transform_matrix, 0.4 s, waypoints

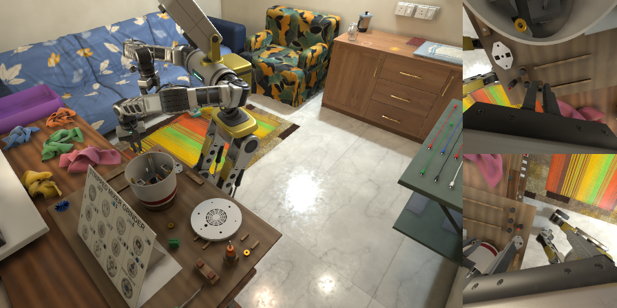R 300 -120 289, 0 0 -100, -71 -70 0, 102. L 460 52 178, 1 -1 -100, 98 -19 1, 14. Base. Camera 546 1040 927, -37 -65 -67, -86 52 -3
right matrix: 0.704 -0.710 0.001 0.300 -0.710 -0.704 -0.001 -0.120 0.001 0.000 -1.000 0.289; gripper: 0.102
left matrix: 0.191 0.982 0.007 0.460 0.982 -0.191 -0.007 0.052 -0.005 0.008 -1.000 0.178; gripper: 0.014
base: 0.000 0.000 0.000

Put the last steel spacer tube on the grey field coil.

right matrix: 0.704 -0.710 0.001 0.300 -0.710 -0.704 -0.001 -0.121 0.002 0.000 -1.000 0.289
left matrix: 0.103 0.995 0.002 0.461 0.995 -0.103 -0.003 0.104 -0.003 0.003 -1.000 0.249; gripper: 0.000
